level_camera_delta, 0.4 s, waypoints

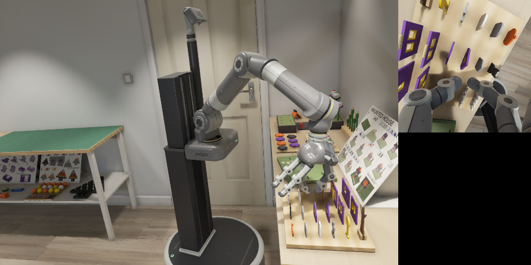R 328 533 885, -8 100 0, -99 -8 -13, 9, tips 0 -17 176, 30 124 158, 0 15 178, -30 125 157. Base. Camera 649, -4 31 95, 99 12 0

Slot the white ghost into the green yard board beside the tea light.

R480504398500535500501t500500500i500502499m500500500r500500500 B500500500
